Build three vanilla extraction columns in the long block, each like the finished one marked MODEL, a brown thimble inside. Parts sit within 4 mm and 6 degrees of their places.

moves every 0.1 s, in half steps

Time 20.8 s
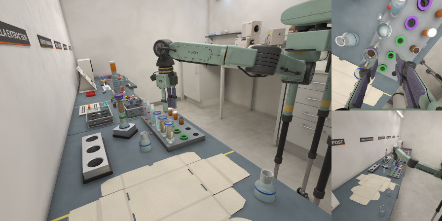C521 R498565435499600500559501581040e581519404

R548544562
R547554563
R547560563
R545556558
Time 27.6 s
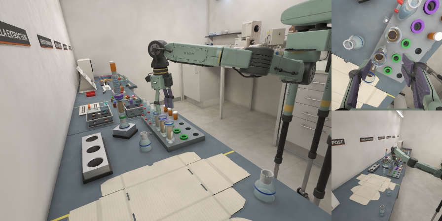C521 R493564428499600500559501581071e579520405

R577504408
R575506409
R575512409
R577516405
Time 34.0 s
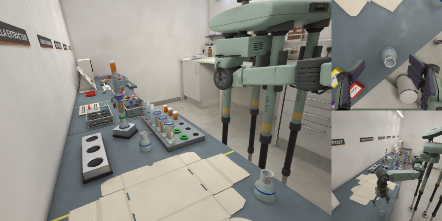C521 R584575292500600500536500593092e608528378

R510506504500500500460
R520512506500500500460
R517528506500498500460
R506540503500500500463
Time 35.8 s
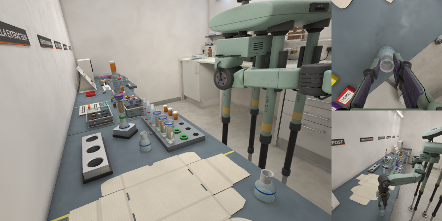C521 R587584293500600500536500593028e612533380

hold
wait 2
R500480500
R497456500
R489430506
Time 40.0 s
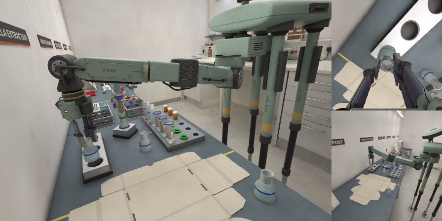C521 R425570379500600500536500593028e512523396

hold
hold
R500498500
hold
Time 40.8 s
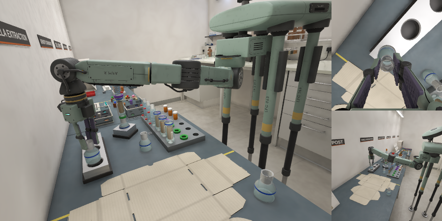C521 R426572379500600500536500593028e514524394

R506508500
R503510500
R500510500
R500510500
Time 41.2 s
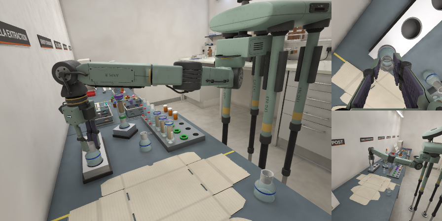C521 R426574379500600500536500593028e515525393

R500512500
R500512500
R500512500
R500510500
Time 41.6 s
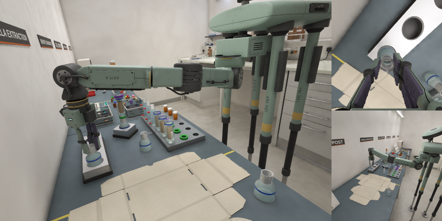C521 R426576379500600500536500593028e515526393

R500510500
R500510500
R500512500
R500510500
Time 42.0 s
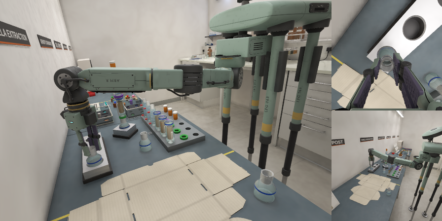C521 R426578379500600500536500593028e515527392

R500510500
R500510500
hold
hold
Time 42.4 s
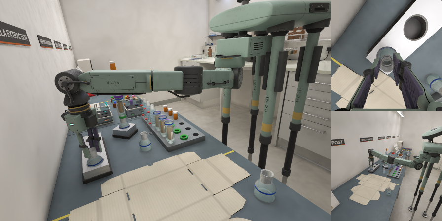C521 R426580379500600500536500593028e515528392

hold
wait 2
R500500500500500500513
hold
hold
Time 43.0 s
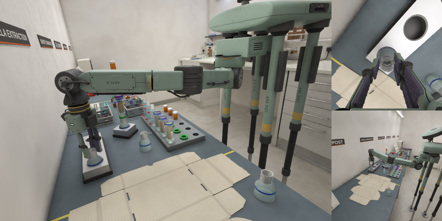C521 R426580379500600500536500593035e515528392

hold
hold
hold
R500488500
R500470500
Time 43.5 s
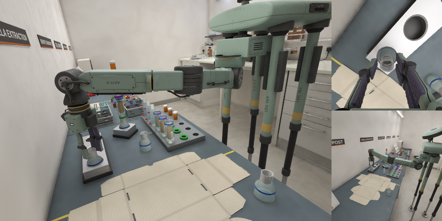C521 R426579379500600500536500593041e515527392

R504452504
R514446511
R532456524500500500540
R553480540500500500540
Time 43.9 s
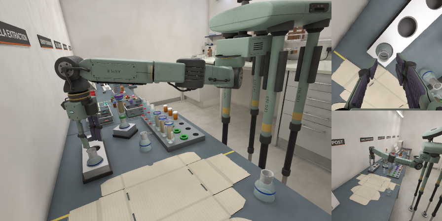C521 R430570381500600500536500593043e519522391

R570502554500500500540
R580512564501500499540
R586514570501500499535
R586516570e570504465
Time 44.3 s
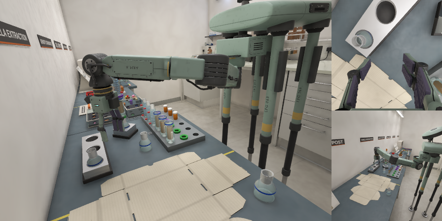C521 R443571392500600499536501593070e534520381

R586516567
R587516569
R577514562
R558510547
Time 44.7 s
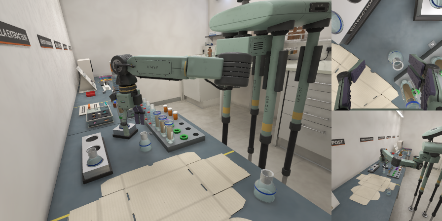C521 R462574407499600499536501593092e547520376

R537508529
R517504514
hold
hold
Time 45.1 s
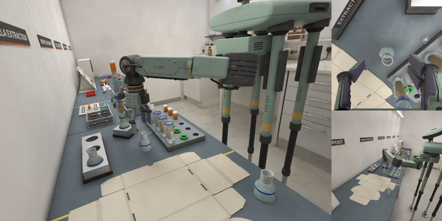C521 R467575411500600500536500593092e550520376

hold
R504508499500500500460
R510518499500500500460
R509532497500500500460
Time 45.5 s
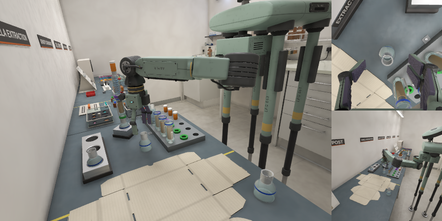C521 R468576411500600500536500593087e551521375

R504538499500500500461
R500536500
R500526500
R500514500
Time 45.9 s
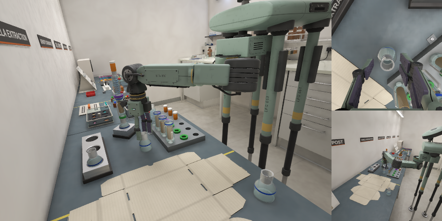C521 R468583410500600500536500593053e551524374

hold
hold
R500498500500500500477
hold
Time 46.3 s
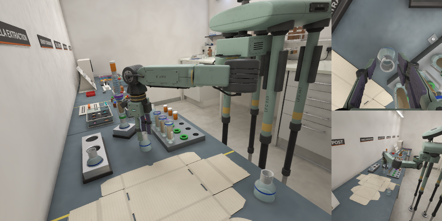C521 R468584410500600500536500593047e551525374

R499500501
hold
hold
hold
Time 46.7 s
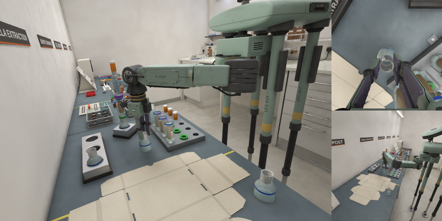C521 R468584411500600500536500593028e551525374

hold
R501500499500500500496
hold
R500500500
hold
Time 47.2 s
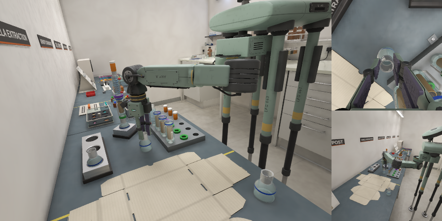C521 R468584410500600500536500593028e551525374

hold
hold
R500480500
R499456499
R490432498
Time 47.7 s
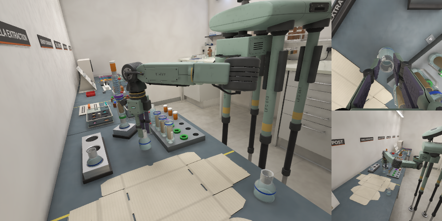C521 R468580410500600500536500593028e551523375

R477422497
R452432491
R429452488
R408476484
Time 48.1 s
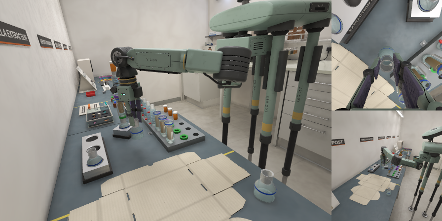C521 R459567409500600500536500593028e544517379

R396492482
R391502481
R390502479
R391502481500500503500
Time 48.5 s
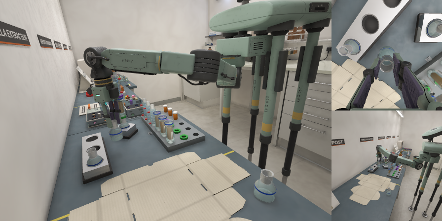C521 R438565405501600500536499593028e525518388

R391504481
R405508484
R425514487
R453524490
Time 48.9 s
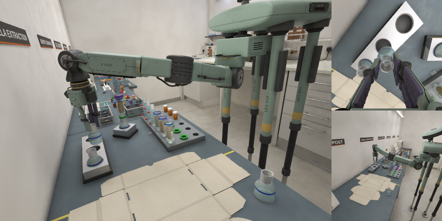C521 R419566402501600501536499593028e507521401

R477534494
R492526497
hold
hold
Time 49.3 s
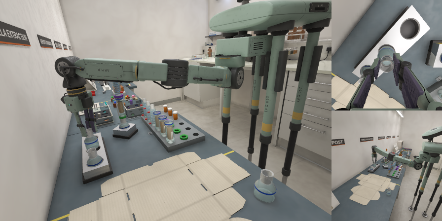C521 R416571401500600500536500593028e505523403

hold
R500504500
R500508500
R500512500
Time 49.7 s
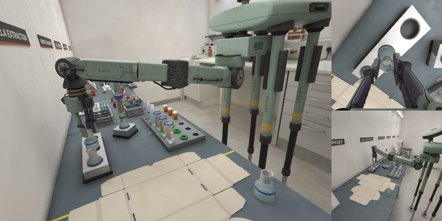C521 R415572401500600500536500593028e505523403

R500512500
R500512500
R500512500
R500512500
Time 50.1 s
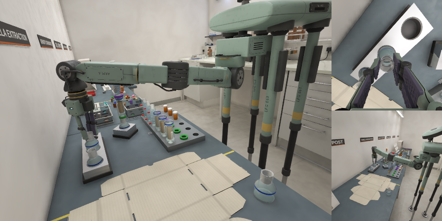C521 R415575401500600500536500593028e505525403

R500512500
R500512500
R500512500
R500512500
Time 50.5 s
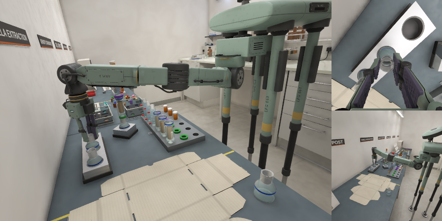C521 R415577401500600500536500593028e505526402

R500510500
R501510499
R501512499
R500510500
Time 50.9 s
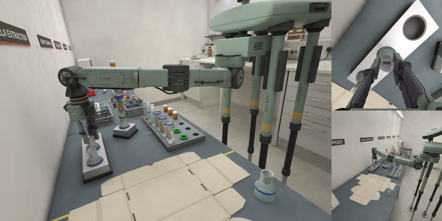C521 R416580401500600500536500593028e506527401

hold
hold
hold
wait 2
R500500500500500500512
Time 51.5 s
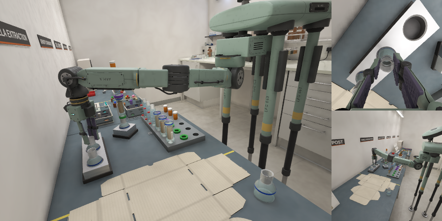C521 R416580401500600500536500593028e506527401

hold
hold
hold
R500488500
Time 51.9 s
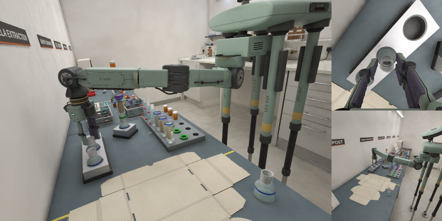C521 R416580401500600500536500593040e506527401

R500466500
R509448494500502500500
R521446485500506500500
R543460469501512501540
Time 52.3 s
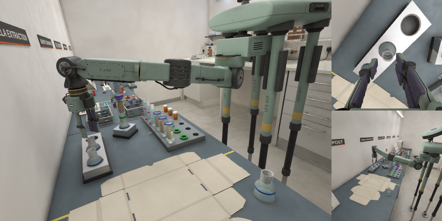C521 R418570399500600500539500592040e507523401

R567482454503520503540
R587498443501524504540
R598504437503526503540
R601504437503528503539
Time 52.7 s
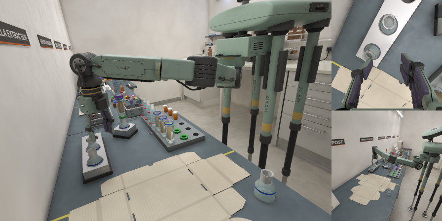C521 R436569388497600501554500584065e525521386

R600506439504528501500
R604506440504530501500
R605506442504530501500
R605506444504530501500
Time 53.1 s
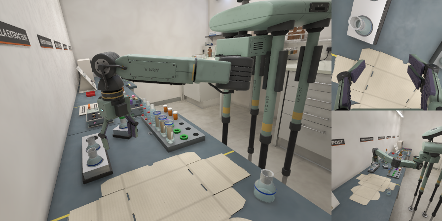C521 R457570376495600504570500571092e547523376

R607506446504528501500e602524473
R607506449506528503500
R607506449506528503500
R608504450504530501500
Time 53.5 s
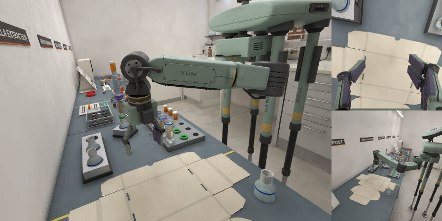C521 R479571365494599508583501555092e568528371

R609506454504530501500
R609504457504528501500
R611506459506528500500e590500512
R612506460504528499500e589484519
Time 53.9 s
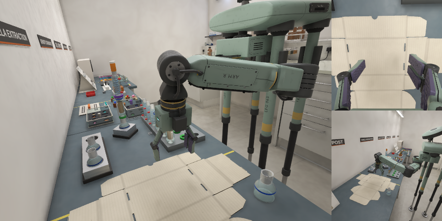C521 R502572356495599512593501537092e588530372

R611504461504528499500e583488522
R611504464506528500500e580480528
R612504466506530500500e578484530
R612504469503528500500e572480533
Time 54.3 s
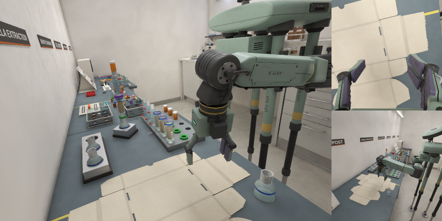C521 R525573349497599516599500517092e605527378

R612506471504528499500e565480535
R615506471504528499500e559470537
R613504473506528500500e553472537
R601502477504526499500e545486532
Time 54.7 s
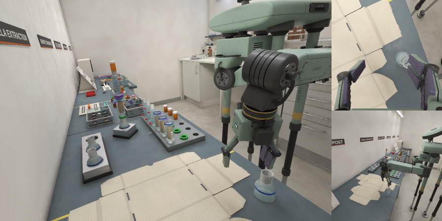C521 R549574343500598520600501497092e619522385

R577504484504520499500e531500520
R551504489501512499500
R521502496
hold
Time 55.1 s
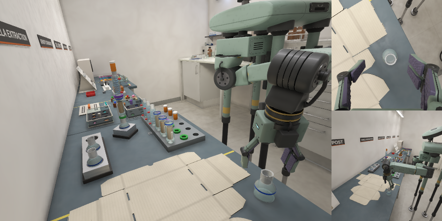C521 R558575341502598521599500490092e624522388

hold
hold
R503498500507502499500
R506498500513502499500e485488493
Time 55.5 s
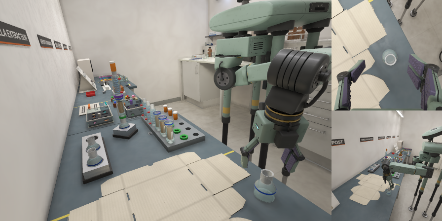C521 R558574341503597524599500489092e623522388

R507500499520500497500e476480490
R510498499524500496500
R508498500523500497500e473496484
R507500501518500499500
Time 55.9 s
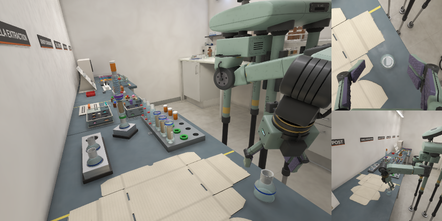C521 R560574341504592538599500489092e618520385

Re489496494
hold
hold
R501512499500500500460
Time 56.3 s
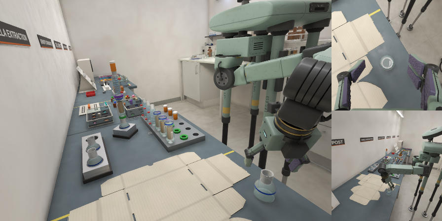C521 R560574341504591540599500489091e616520385

R501526499500500500460
R501536499500500500460
R500534500500500500463
R500528500
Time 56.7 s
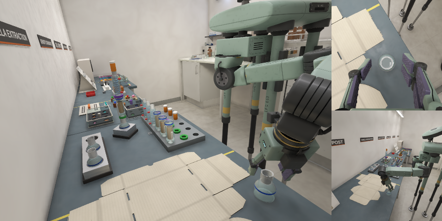C521 R560580341504591541599500489067e617523384

R500522500
R500512500
hold
R500500500
R500500500500500500478
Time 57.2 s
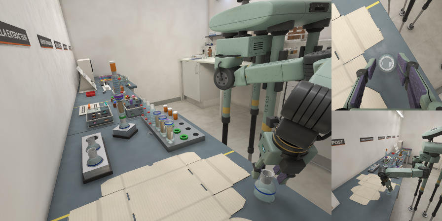C521 R560583341504591541599500489047e617524384

hold
hold
hold
hold
